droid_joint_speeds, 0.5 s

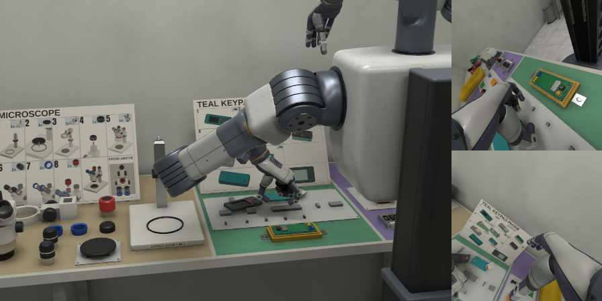R joints 116 15 -84 92 -101 93 -104, 544 30 1251, 0 0 -100, 100 0 0, 96, tips 15 -12 123, 21 106 124, 4 106 125, -13 107 122, -28 104 102. L joints 39 42 -53 96 88 -78 -76, 455 151 832, 6 0 -100, 38 92 2, 32, tips 15 -15 109, 15 -80 110, 6 -43 74, -10 -40 66, -21 -39 60. Torso joints 731. Base. Camera -1024 553 1530, 93 -16 -33, -17 -99 -1

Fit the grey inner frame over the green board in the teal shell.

[0.00, 0.00, 0.00, 0.00, 0.00, 0.00, 0.00, 0.00, 0.000, 0.000, 0.000, 0.000, 0.000, 0.000, 0.000, 0.000, 0.000, 0.000, 0.000, 0.000, 0.000, 0.000, 0.000, 0.43, -0.29, -0.11, -1.01, 0.09, -0.63, -1.43, 0.66, 0.000, 0.002, -0.001, 0.000, 0.000, 0.000, 0.000, 0.000, 0.000, 0.000, 0.000, 0.000, 0.000, 0.000, 0.000, 0.000, 0.000, 0.000, 0.000]
